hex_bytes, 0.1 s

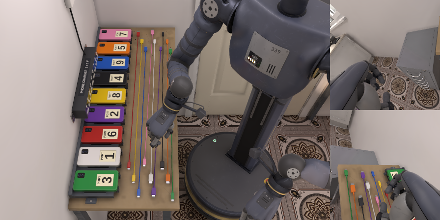R -8 992 567, 0 100 0, -70 0 -72, 11, tips 17 28 106, 17 66 108, 6 43 74, -10 40 66, -22 39 59. L 260 990 309, 0 100 0, 69 0 72, 11, tips 18 -29 106, 17 -65 108, 6 -43 74, -10 -40 66, -21 -39 60. Base. Camera 1144, 0 82 58, 100 0 0

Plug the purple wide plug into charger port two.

800800800800800800E0D800800800800800800800800800800800800800800800800800800800800800E3A80080080080080080080080080080080080080080080080080073B
